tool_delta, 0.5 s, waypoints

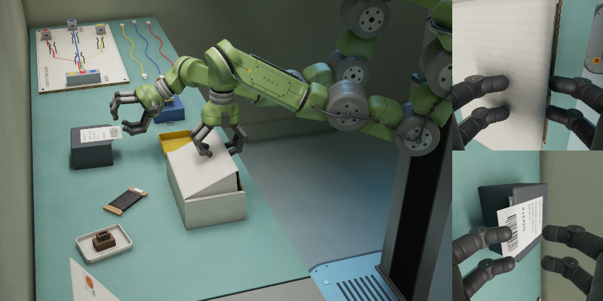R -311 783 1449, -83 53 -19, -52 -85 -12, 29, tips 18 -22 131, 18 22 131, -18 22 131, -18 -22 130. L -24 769 1256, -7 100 -2, 96 7 26, 38, tips 18 28 131, 18 -26 130, -18 -27 130, -18 28 132. Base. Camera 891, 0 52 86, 100 0 0

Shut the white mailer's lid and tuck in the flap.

R500500499500500500499t500500500i500499500m500500500r500500501 L499510495499500500516t500509504i500491506m500491506r500509505 B501500500
